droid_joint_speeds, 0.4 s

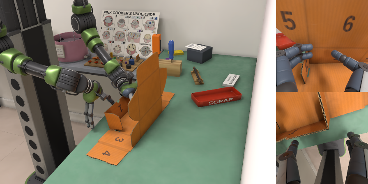R joints -6 -19 100 53 -69 88, 366 -81 49, 14 20 -97, -14 -97 -22, 126, tips 0 -75 146, 12 74 147, -12 74 147. L joints -19 -10 68 136 -34 -51, 527 65 91, 99 -3 -10, -3 -100 -3, 44, tips 0 31 129, 12 -30 131, -12 -30 131. Torso joints 763. Base. Camera 1039 -850 696, -47 74 -48, 86 51 -5

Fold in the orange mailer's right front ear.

[-0.08, 0.11, -0.07, -0.02, 0.04, 0.08, 0.00, 0.000, 0.000, 0.000, 0.000, 0.000, 0.000, 0.000, 0.000, 0.000, 0.10, -0.14, 0.51, -1.17, 0.25, 1.46, 0.66, 0.000, 0.000, 0.000, 0.000, 0.000, 0.000, 0.000, 0.000, 0.000, 0.000, 0.000, 0.000, 0.000]
